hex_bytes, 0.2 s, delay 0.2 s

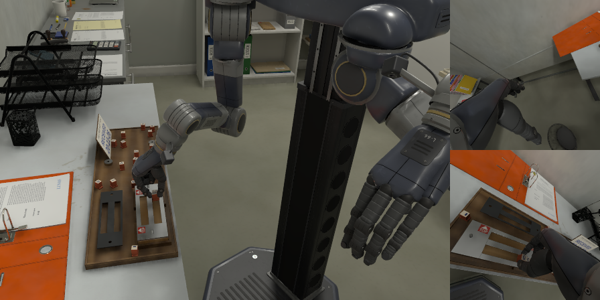R -162 655 812, 17 99 4, -99 16 4, 3, tips 15 34 125, 16 59 125, 7 44 66, -10 41 59, -22 40 54. L 215 350 383, 0 100 0, 80 0 60, 96, tips 15 12 123, 21 -106 124, 4 -106 125, -13 -107 122, -28 -104 102. Base. Camera 1461, 2 54 84, 100 -4 0

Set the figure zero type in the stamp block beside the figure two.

7F8807808800800800FFF800800800800800800800800800800800800800800800800800800800800800000800800800800800800800800800800800800800800800800800800
